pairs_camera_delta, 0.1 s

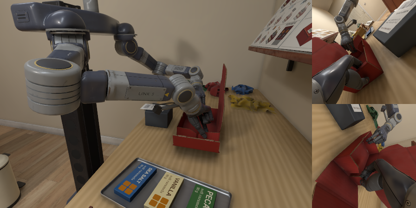R 175 109 630, 43 88 19, 28 -33 90, 0, tips 14 40 124, 23 52 126, 6 53 124, -10 43 56, -22 42 51. L 196 47 859, 11 99 2, 31 -6 95, 6, tips 15 -35 124, 23 -55 124, 6 -56 124, -11 -45 58, -22 -42 51. Base. Camera 378, -1 -94 -34

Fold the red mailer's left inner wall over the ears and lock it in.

R: position x=+0 y=+2 z=+1 rotation rx=+0.0 ry=-0.2 rz=+0.4 thumb thumb_x=+8 thumb_y=+20 thumb_z=-8 index index_x=-2 index_y=-13 index_z=-6 middle middle_x=-1 middle_y=-6 middle_z=-3 ring ring_x=+0 ring_y=+0 ring_z=+0 little little_x=+0 little_y=+0 little_z=+0 | L: position x=+0 y=+16 z=+6 rotation rx=+0.3 ry=-0.7 rz=+1.4 grip=-6 thumb thumb_x=+2 thumb_y=-22 thumb_z=-8 index index_x=-2 index_y=+7 index_z=-2 middle middle_x=-1 middle_y=+7 middle_z=-3 ring ring_x=+0 ring_y=+2 ring_z=-1 little little_x=+1 little_y=+0 little_z=+1 | base forward=+0 left=+0 turn_left=+0.0
